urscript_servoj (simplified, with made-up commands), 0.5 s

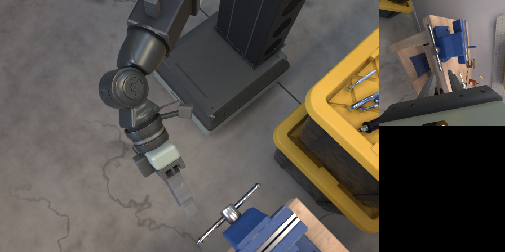R joints -27 87 48 -61 17, 623 485 1105, 13 80 -58, -2 59 81, 36. Torso joints 755. Camera 643 521 1773, -18 -22 -96, -77 64 0
servoj([-0.4794, 0.087, 0.8380, -1.0609, 0.2993])
rq_move(172)
set_torso([0.755])

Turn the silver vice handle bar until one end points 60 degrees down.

servoj([-0.4757, 0.086, 0.8516, -1.0593, 0.2907])
set_torso([0.742])
